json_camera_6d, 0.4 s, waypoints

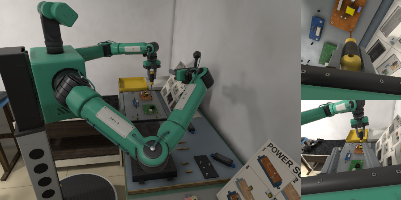R 127 -146 979, -41 -29 86, 91 -16 38, 49. L 9 -159 1394, -1 89 45, 92 -16 35, 33. Base. Camera 684, 3 -89 -45
{"right": {"position": [0.127, -0.146, 0.979], "rotation": [-0.032, -0.944, -0.329, 0.911, -0.163, 0.380], "gripper": 0.049}, "left": {"position": [0.009, -0.159, 1.394], "rotation": [-0.384, -0.419, 0.823, 0.923, -0.162, 0.348], "gripper": 0.033}, "base": [0.000, 0.000, 0.000]}

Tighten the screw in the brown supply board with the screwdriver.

{"right": {"position": [0.127, -0.146, 0.979], "rotation": [-0.032, -0.944, -0.329, 0.911, -0.163, 0.380], "gripper": 0.049}, "left": {"position": [0.010, -0.153, 1.398], "rotation": [-0.251, -0.436, 0.864, 0.968, -0.100, 0.231], "gripper": 0.000}, "base": [0.000, 0.000, 0.000]}
